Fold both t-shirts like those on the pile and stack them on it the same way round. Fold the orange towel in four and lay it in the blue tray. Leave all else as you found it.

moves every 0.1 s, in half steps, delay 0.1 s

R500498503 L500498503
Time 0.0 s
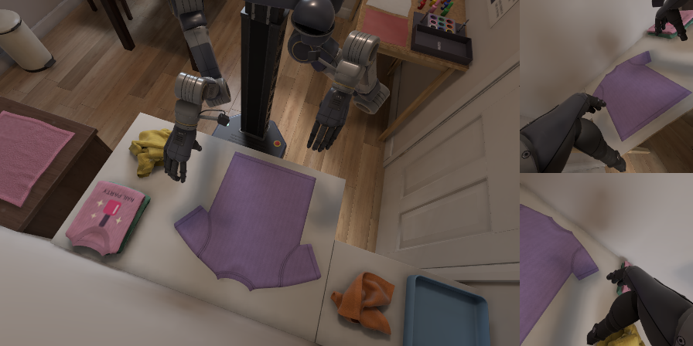C566 R458674334500600500462500407096t515488623i521606624m504606625r487607622l472604602e472678411 L554651354500600500538500593096t515512623i521394624m504394625r487393622l472396602e609659397

B502503500
B508511500
R500500500 B517521500
B525531500
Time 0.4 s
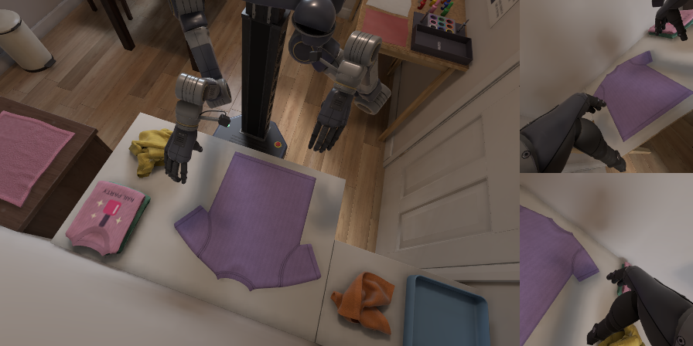C566 R460673330500600500462500407096t515488623i521606624m504606625r487607622l472604602e475678406 L556650350500600500538500593096t515512623i521394624m504394625r487393622l472396602e612659392

B531539500
B535544500
B537547501
L498498504 B538548501
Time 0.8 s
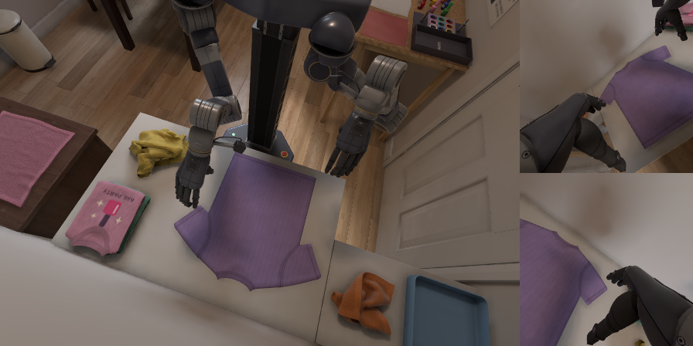C566 R472674308500600500462500407096t515488623i521606624m504606625r487607622l472604602e487678385 L569651328500600500538500593096t515512623i521394624m504394625r487393622l472396602e624659372

B537547500
B534543500
B529537500
B523529500
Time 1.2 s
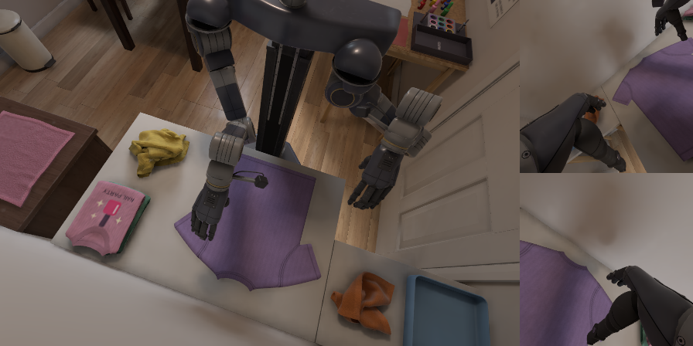C566 R485674287500600501462500407096t515488623i521606624m504606625r487607622l472604602e499678364 L581651306500600501538500593096t515512623i521394624m504394625r487393622l472396602e636659351

B516520500
B508510500
hold
hold
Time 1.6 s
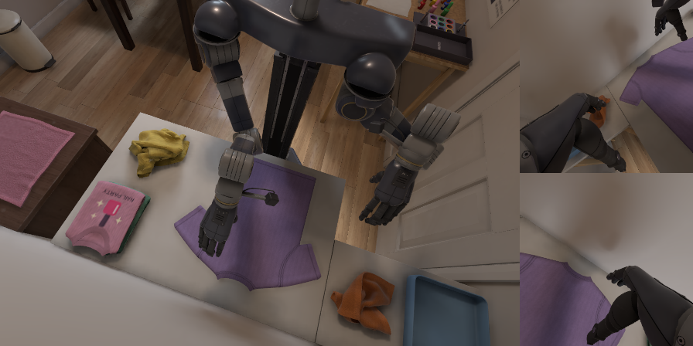C566 R488674281500600500462500407096t515488623i521606624m504606625r487607622l472604602e502679358 L584651301500600500538500593096t515512623i521394624m504394625r487393622l472396602e639659344

hold
hold
hold
hold
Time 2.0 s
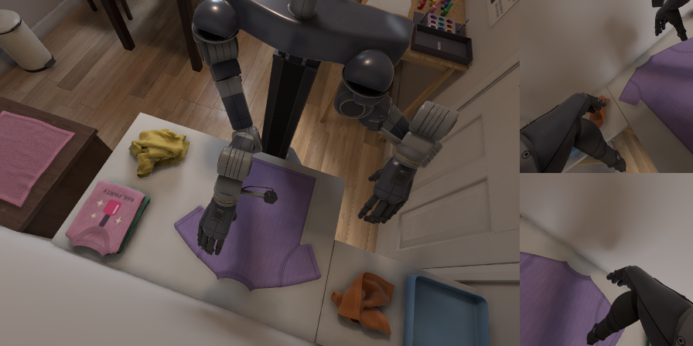C566 R488674281500600500462500407096t515488623i521606624m504606625r487607622l472604602e502678358 L584651301500600500538500593096t515512623i521394624m504394625r487393622l472396602e639659345

hold
hold
hold
R497504527500486500500t500501501i500499501m500498500r500498500l500499501 Lt500499500i500501500m500502500r500502500l500501501
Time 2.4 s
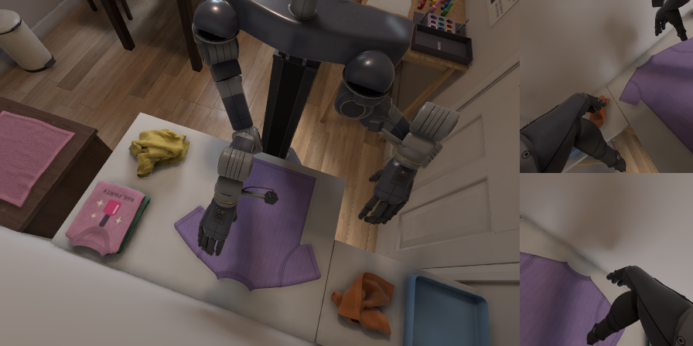C566 R488674281500600500462500407096t515488623i521606624m504606625r487607622l472604602e502678358 L584651301500600500538500593096t515512623i521394624m504394625r487393622l472396602e639659345

R498508551500472500500t500505501i500498501m500499500r500495500l500497502 Lt500495501i500502501r500505500l500503502
R496508564500468500500t500519504i500489503m500492500 Lt500481504i500511503m500508500
R496508564500466500500t500504501i500495501m500495500r500495500l500497501 Lt500495501i500506501m500505500r500505500l500503501
R496510561500466500500m500501500r500497500l500498501 Lt500498500i500502500m500500501l500503501
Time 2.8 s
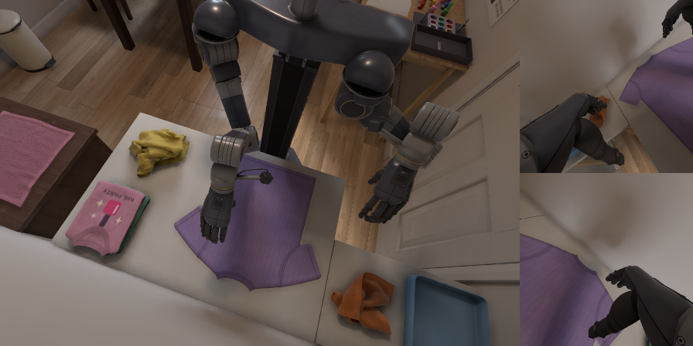C566 R487676293500600500485500401084t515500626i521597627m504600625r488601622l472601604e499685365 L584651301500600500538500593083t515500626i521403627m504400625r488399622l472399604e639659345

R497510559500468500500t500502500i499500500m500501500r500496500l500497502 Lt500495500i500501500m500500501r500504500l500503502
R496508561501468499500t500500499i500499499m500496500l500502499 Lt500501499i500501499m500504499
R496508561501466499500t500505501i500498500m500497500r500497500l501497502 Lt500497500i500502500m500501499r500503500l500503502
R496508561500466500500t500516501i500492501m500495500r500497500l500497502 Lt500485501i500508501m500504500r500503500
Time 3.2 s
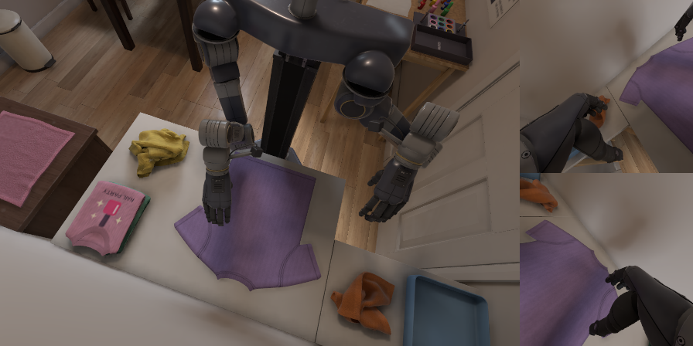C566 R486678306500600500510500400084t515499625i521597626m504599625r488597622l472599605e495690371 L584651301500600500538500593082t515500625i521404626m504402625r488403622l472403606e639659345

R497510559500468500500t500502499i500496500m500495500r500495500l500496502 Lt500498499i500504499m500505500r500505500l501502501
R496508549501476499500t500496498i500499499m500495500l500496502 Li500502499l501503501
R497504535500482500500t500494499i500501499m500496500l500498501e468512513 Lt500507499i500497499m500501500
R496502528500484500500t500502500m500499500e431516514 Li500499500m500502500
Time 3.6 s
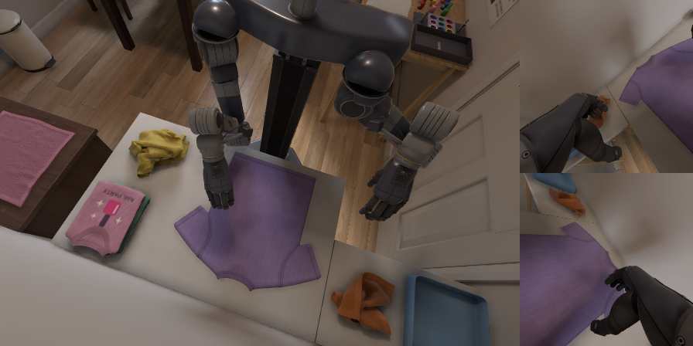C566 R486679316499600499529499404077t515501624i521593626m504593625r488592622l472594608e490693376 L584651301500600500538500593075t515497624i521408625m504406625r488408622l473406607e639659345

R496504531501482499500t500511501i500496501m500498500r500497500l500498501e408516521 Lt500498500i500503500m500504500r500503500l500502501
R497508544501478499500t500501500i500499500m500499500e408514533 Lt500493500m500501500
R498510554501472499500t500508500i500495500m500496500r500496500l500496501e420512540 Lt500498500i500503500m500503500r500503500l500504501
R497510559501470499500t500499499i500498499m500495500e433508542 Lt500496500i500504500r500503500l500503501
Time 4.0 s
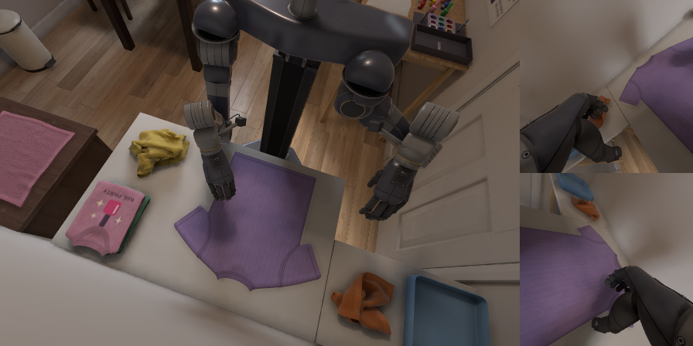C566 R485681325500600500545500411068t515508625i521590626m504591625r488589622l472590609e472697382 L584651301500600500538500593069t515494625i521410625m504409625r488411621l473409609e639659345

R497510559500468500500t500501499i500497499m500495500r500496500l500496500e444506546 Lt500490500i500507500m500505500r500505500l500504501
R496510561500466500500t500499500i500496500m500495500l500498500e452504549 Lt500497500i500504500m500505500
R496508561501466499500t500506500m500498500r500495500l500497500e458500549 Lt500498500i500503500m500502500r500505500l500505500
R496508561501468499500t500501500m500498500r500498500e462498551 Lt500490499i500507500m500504500l500503500
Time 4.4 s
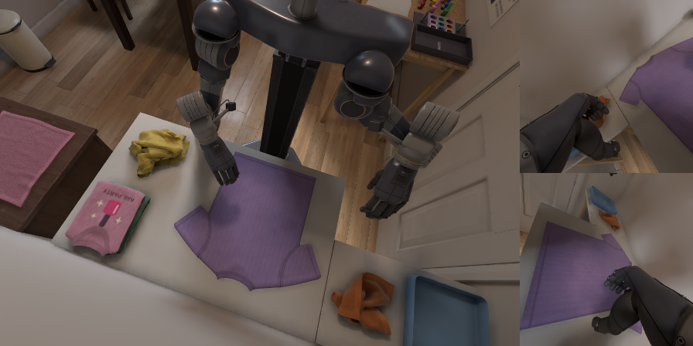C566 R485683337500600500566500425060t515510625i521585625m504585625r488585622l472586609e461697393 L584651301500600500538500593059t515489625i521416625m504414625r488416622l473414610e639659345

R496510561500468500500t500505500i500497500m500498500r500495500l500496500e466498552 Lt500497500i500505500m500505500r500504500l500503500
R496510561500468500500t501515498i500491499m500494499l500497500e469498552 Lm500505500l500502500
R496510561501468499500t500504500i500495500m500495500r500495500l500495500e469494552 Lt500499500i500501500m500501500r500504500l500505500
R494510559501468499500t499500500i500496500m500495500l500497500e471492554 Lt501490499i500505500m500501500
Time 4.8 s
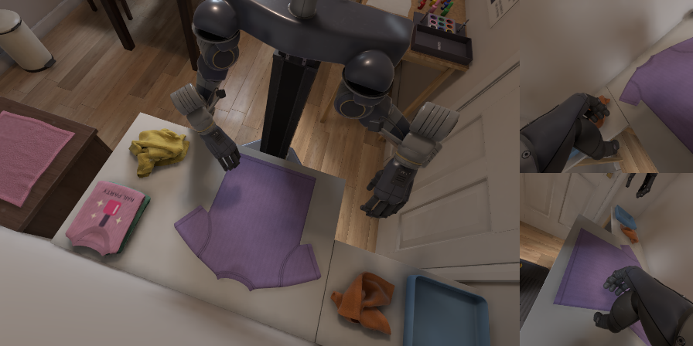C566 R484685350500600499582500443043t516521624i521578625m504580625r488579622l472581609e454697405 L584651301500600500538500593049t515484625i521421625m504419625r488420622l473419610e639659345

R494510559500468500500t500503500i500497500m500499500r500496500l500496500e475488555 Lt500496500m500505500r500505500l500503500
R496510561500466500500t501514497i500493499m500498499r500497500l500497500e476486557 Ll500503500
R496510561503468500500t500499500i501500500m500499500e478484556 Lm500505500
R497506541503480500500t500505499i500496500m500496500e486488538
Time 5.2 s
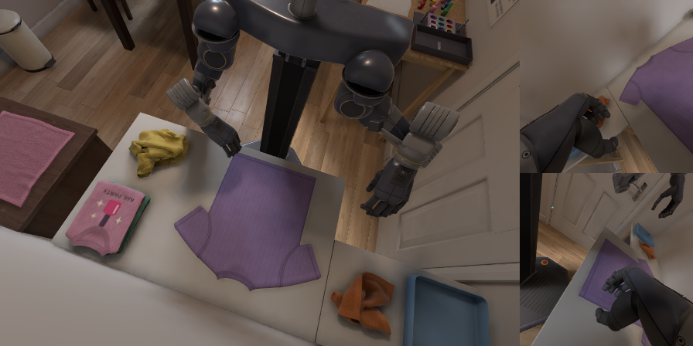C566 R484688363500600500594500465034t516526623i521573625m504578625r488576622l472577609e450694417 L584651301500600500538500593040t515480624i521426625m504424625r488425622l473423609e639659345

R498502515500492500500t499493502i500501501m500497501e492494515 Lt500501500
Rt500496501
R499500501
Rt500498500
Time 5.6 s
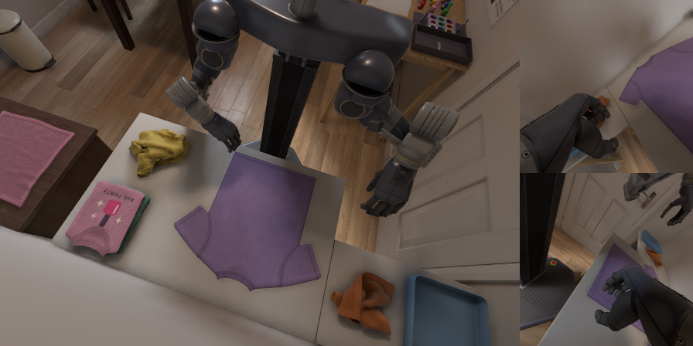C566 R483688365500600500595500469039t515520624i521574626m504575626r488575622l472577609e449693419 L584651301500600500538500593040t515481624i521426625m504425625r488425622l473423609e639659345

hold
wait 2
R498500504 L500498506
hold
hold
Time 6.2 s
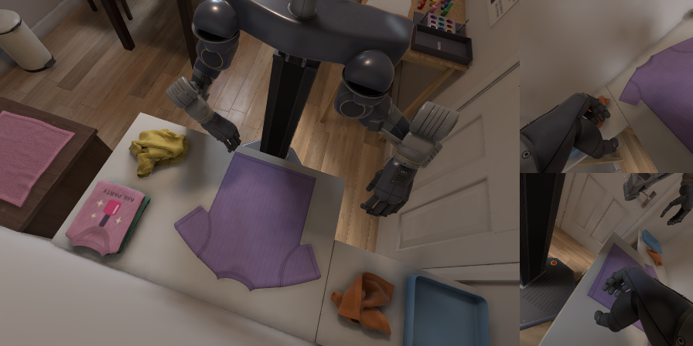C566 R483688365500600500595500469040t515519624i521574626m504575626r488575622l472577609e449694419 L584651301500600500538500593040t515481624i521426625m504425625r488425622l473423609e639659345

hold
hold
R500492500e496490498 L500490503e497494497
R500476500e496476498 L500476503e497478497
R500462503e496462498 L500462503e500462500
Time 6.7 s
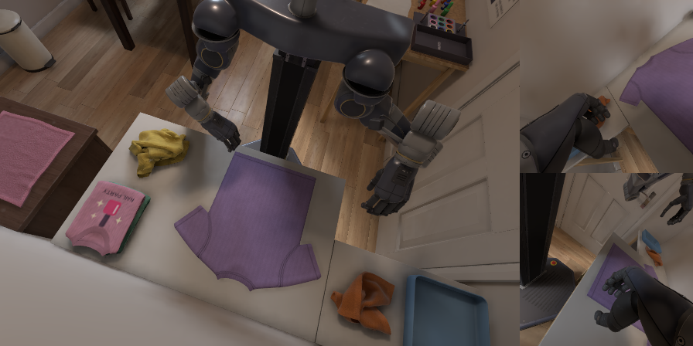C566 R483686365500600500595500469040t515519624i521574626m504575626r488575622l472577609e448691419 L584648301500600500538500593040t515481624i521426625m504425625r488425622l473423609e639657344

R498456504e494458497 L500456503e501456499
R500458503e497460497 L500458503e501458499
R501468501e508466503 L499468501e497470503
Re510482505
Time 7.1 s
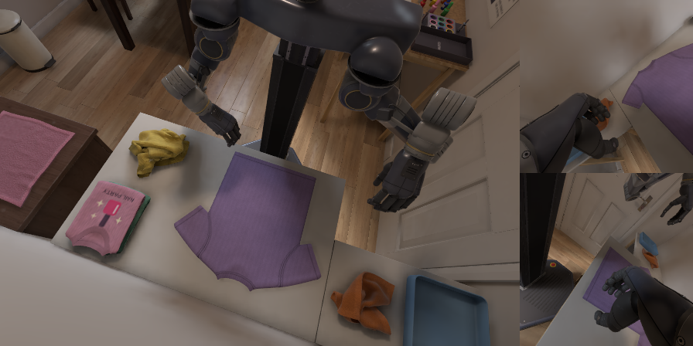C566 R483677365500600500595500469040t515519624i521574626m504575626r488575622l472577609e448683419 L584639301500600500538500593040t515481624i521426625m504425625r488425622l473423609e639648344

hold
hold
L500496503
hold
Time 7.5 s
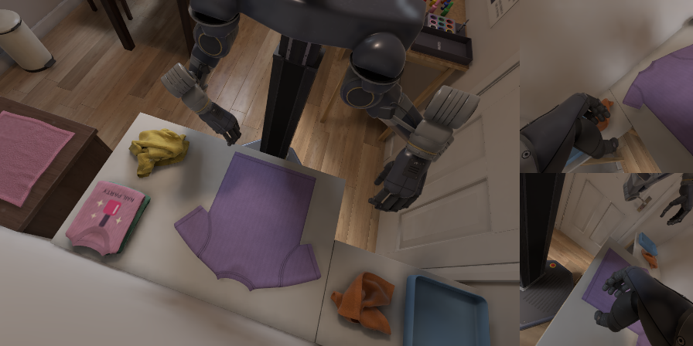C566 R483677365500600500595500469040t515519624i521574626m504575626r488575622l472577609e449682419 L584639301500600500538500593040t515481624i521426625m504425625r488425622l473423609e639648344

L499502501499502501500
R501502501 L490524492497512506500e494528529
R504506499e494494508 L480548483495522513500e489548556
R507508499e488492511 L473558479494528514500e478560558
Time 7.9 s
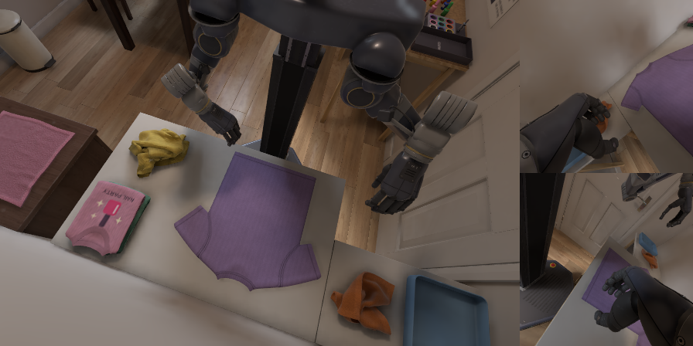C566 R484677365500600500595500469040t515519624i521574626m504575626r488575622l472577609e448682420 L582645299495600499545503589040t515481624i521426625m504425625r488425622l473423609e638653350

R506508500e490492509 L467558479492528515500e460568545
R506506500e492494510 L461560478489528515500e446576536
R507508499e490492509 L457560480485526513500e435576535
R507508499e490492509 L451560482484524512500e428570534
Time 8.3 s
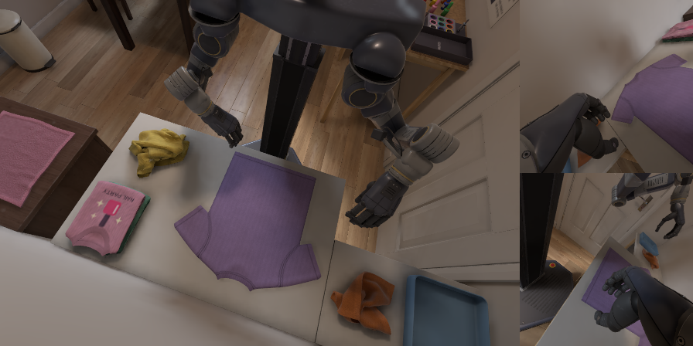C566 R485679364500600500595500469040t515519624i521574626m504575626r488575622l472577609e446680422 L573658294484598494562515577040t515481624i521426625m504425625r488425622l473423609e627669359

R506508500e488492508 L445558485484524512500e425562533
R507506499e488490508 L438552486481522512500e422554533
R507508499e487490506 L434546487480522510500e419548530
R506508497e487490506 L428542490478520509500e414542530
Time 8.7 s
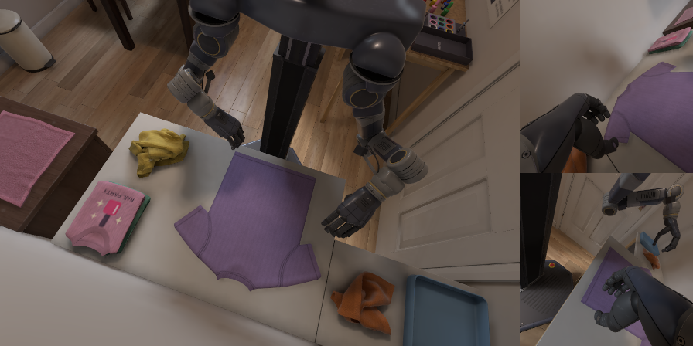C566 R487681364500600500595500469040t515519624i521574626m504575626r488575622l472577609e443678424 L560670289474595484572530562040t515481624i521426625m504425625r488425622l473423609e610681365

R506508497e485490508 L425538492476516509500
R506506500e484490506 L424530494476516509500
R506506500e486490505 L421522494476516509500
R508506500e486488505 L418508493474514507500e440510520
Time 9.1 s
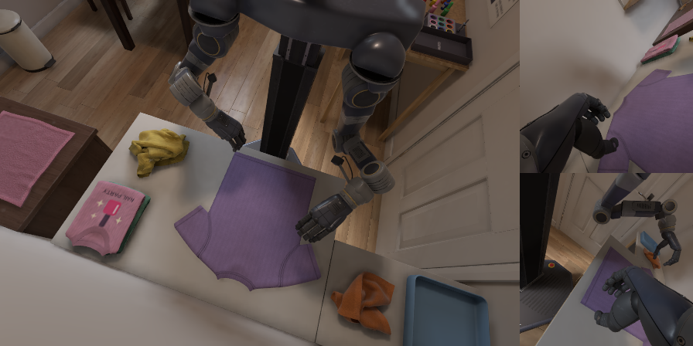C566 R488683363500600500595500469040t515519624i521574626m504575626r488575622l472577609e440676425 L542677287465589472577545546040t515481624i521426625m504425625r488425622l473423609e588688372

R507508499e487488504 L417494492473510506500e492500512
R509508498500500500500e493494501 L420490495473510506500e510498505
R510508499 L418486496473510506500e501500499
R507508499 L417488498474510504500
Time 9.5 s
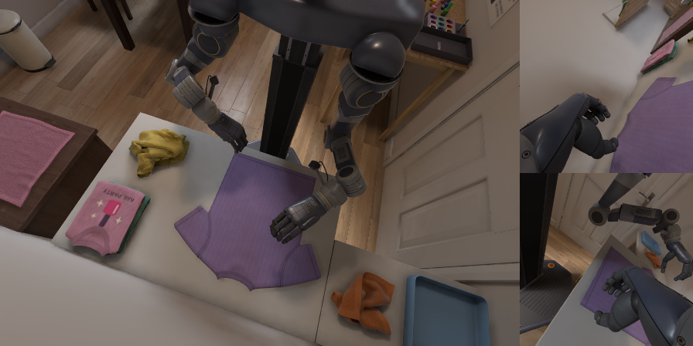C566 R490685362500600500595500469040t515519624i521574626m504575626r488575622l472577609e438675426 L524675284459581457578555530040t515481624i521426625m504425625r488425622l473423609e586689373

R507506499 L418492502477510502500
R507506499 L426496502489512497500
R507506499 L436498504501514489500e362498488
R504506499 L438500503508516485500e352484478
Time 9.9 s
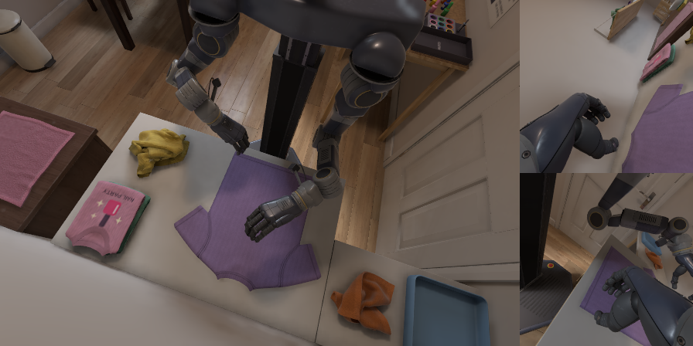C566 R491686362500600500595500469040t515519624i521574626m504575626r488575622l472577609e439675426 L507674284457578454582555517040t515481624i521426625m504425625r488425622l473423609e568689371

R504506499 L431500501511520482500e366472466
R507506499 L425502504511522479500e386464461
R510506499 L423506505512522478500
R510508499 L423508505512522478500
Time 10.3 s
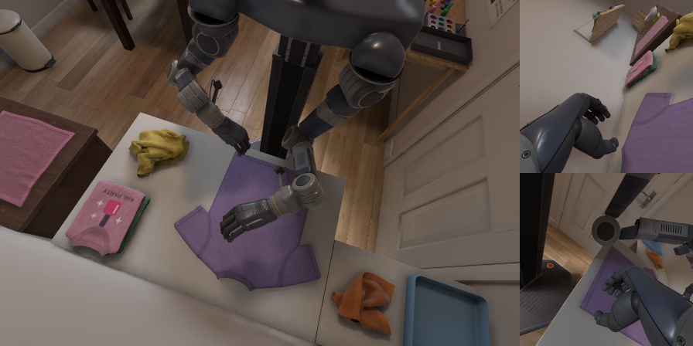C566 R492688361500600500595500469040t515519624i521574626m504575626r488575622l472577609e439675426 L491676284464587468591541508040t515481624i521426625m504425625r488425622l473423609e543682363

R509508498 L426510505511520479500
R509506498 L428514507511520479500
R510506499 L427516509511522479500
R510508499 L429520511511522479500e452456468
